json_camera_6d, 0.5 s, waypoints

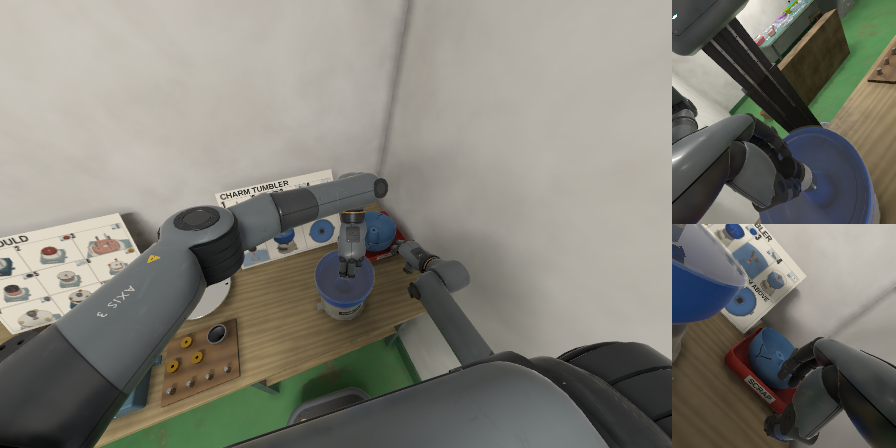R 221 124 761, 1 39 92, -40 -84 36, 46, tips 17 15 123, 26 78 124, 6 78 124, -13 40 67. L 28 116 633, 1 67 74, -1 -74 67, 24, tips 20 -29 123, 26 -71 124, 6 -67 124, -14 -42 56. Base. Head -14 49. Camera 770, 0 -66 -75
{"right": {"position": [0.221, 0.124, 0.761], "rotation": [-0.918, 0.367, -0.152, -0.398, -0.843, 0.363], "gripper": 0.046, "thumb": [0.017, 0.015, 0.123], "index": [0.026, 0.078, 0.124], "middle": [0.006, 0.078, 0.124], "ring": [-0.013, 0.040, 0.067]}, "left": {"position": [0.028, 0.116, 0.633], "rotation": [-1.000, 0.013, -0.003, -0.012, -0.744, 0.668], "gripper": 0.024, "thumb": [0.020, -0.029, 0.123], "index": [0.026, -0.071, 0.124], "middle": [0.006, -0.067, 0.124], "ring": [-0.014, -0.042, 0.056]}, "base": [0.000, 0.000, 0.000], "head": [-0.251, 0.848]}

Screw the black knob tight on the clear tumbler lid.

{"right": {"position": [0.220, 0.124, 0.761], "rotation": [-0.917, 0.368, -0.151, -0.398, -0.843, 0.363], "gripper": 0.046, "thumb": [0.017, 0.015, 0.123], "index": [0.027, 0.078, 0.124], "middle": [0.006, 0.077, 0.124], "ring": [-0.013, 0.040, 0.066]}, "left": {"position": [0.026, 0.115, 0.633], "rotation": [-0.978, -0.155, 0.137, 0.207, -0.732, 0.649], "gripper": 0.005, "thumb": [0.017, -0.053, 0.114], "index": [0.025, -0.057, 0.121], "middle": [0.006, -0.054, 0.119], "ring": [-0.013, -0.042, 0.056]}, "base": [0.000, 0.000, 0.000], "head": [-0.250, 0.848]}
